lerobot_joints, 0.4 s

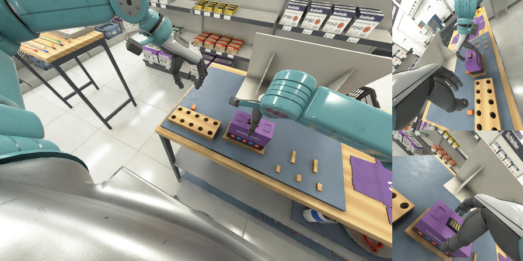R joints 85 16 -81 109 43 -98 86, 485 -2 114, -1 0 -100, 100 -1 -1, 79, tips 15 -4 124, 24 90 125, 7 90 125. L joints 124 68 -106 119 106 -56 -7, 446 224 209, 0 0 -100, -57 82 0, 32, tips 15 -23 124, 24 -71 126, 7 -71 126. Torso joints 294. Base. Camera 137 34 478, 50 27 -82, 47 -88 0
{"right_j1.pos": 85.4, "right_j2.pos": 15.5, "right_j3.pos": -81.3, "right_j4.pos": 108.7, "right_j5.pos": 43.3, "right_j6.pos": -98.0, "right_j7.pos": 86.4, "right_grip.pos": 82, "right_thumb_x.pos": 14.5, "right_thumb_y.pos": -4.1, "right_thumb_z.pos": 124.4, "right_index_x.pos": 23.8, "right_index_y.pos": 89.9, "right_index_z.pos": 125.4, "right_middle_x.pos": 6.6, "right_middle_y.pos": 89.7, "right_middle_z.pos": 124.7, "left_j1.pos": 124.0, "left_j2.pos": 68.3, "left_j3.pos": -106.4, "left_j4.pos": 118.8, "left_j5.pos": 105.9, "left_j6.pos": -55.6, "left_j7.pos": -6.7, "left_grip.pos": 34, "left_thumb_x.pos": 15.1, "left_thumb_y.pos": -23.3, "left_thumb_z.pos": 124.3, "left_index_x.pos": 23.7, "left_index_y.pos": -70.5, "left_index_z.pos": 125.9, "left_middle_x.pos": 6.7, "left_middle_y.pos": -70.6, "left_middle_z.pos": 125.5, "t1.pos": 293.8, "forward.pos": 0.0, "left.pos": 0.0, "turn_left.pos": 0.0}

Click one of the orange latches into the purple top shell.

{"right_j1.pos": 88.1, "right_j2.pos": 14.9, "right_j3.pos": -78.0, "right_j4.pos": 108.9, "right_j5.pos": 46.8, "right_j6.pos": -101.1, "right_j7.pos": 85.0, "right_grip.pos": 86, "right_thumb_x.pos": 15.5, "right_thumb_y.pos": -2.6, "right_thumb_z.pos": 124.4, "right_index_x.pos": 23.7, "right_index_y.pos": 95.7, "right_index_z.pos": 125.0, "right_middle_x.pos": 6.6, "right_middle_y.pos": 95.8, "right_middle_z.pos": 124.8, "left_j1.pos": 123.9, "left_j2.pos": 68.3, "left_j3.pos": -106.4, "left_j4.pos": 118.8, "left_j5.pos": 105.9, "left_j6.pos": -55.6, "left_j7.pos": -6.7, "left_grip.pos": 34, "left_thumb_x.pos": 15.2, "left_thumb_y.pos": -22.8, "left_thumb_z.pos": 124.3, "left_index_x.pos": 24.1, "left_index_y.pos": -71.4, "left_index_z.pos": 125.9, "left_middle_x.pos": 6.7, "left_middle_y.pos": -70.5, "left_middle_z.pos": 125.6, "t1.pos": 293.9, "forward.pos": -0.1, "left.pos": 0.0, "turn_left.pos": 0.0}
